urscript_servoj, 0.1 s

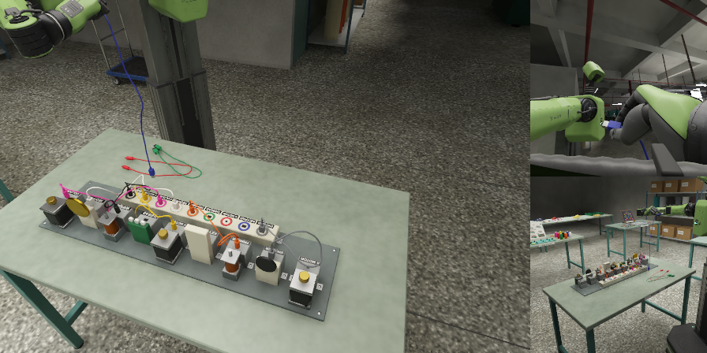R joints -1 84 87 114 127, 272 -359 568, -63 66 -41, 24 67 70, 4, tips 16 33 124, 16 60 125, 7 45 63, -10 43 56. Torso joints 865. Base. Camera 1269 -646 796, -57 49 -66, 66 75 -1
servoj([-0.0146, 1.4699, 1.5190, 1.9893, 2.2171])
rq_move(245)
set_thumb([0.016, 0.033, 0.124])
set_index([0.016, 0.060, 0.125])
set_middle([0.007, 0.045, 0.063])
set_ring([-0.010, 0.043, 0.056])
set_torso([0.865])
set_base([0.000, 0.000, 0.0000])

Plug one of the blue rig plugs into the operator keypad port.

servoj([-0.0165, 1.4717, 1.5192, 1.9890, 2.2143])
rq_move(255)
set_thumb([0.016, 0.041, 0.122])
set_index([0.017, 0.053, 0.123])
set_base([0.000, 0.000, -0.0003])
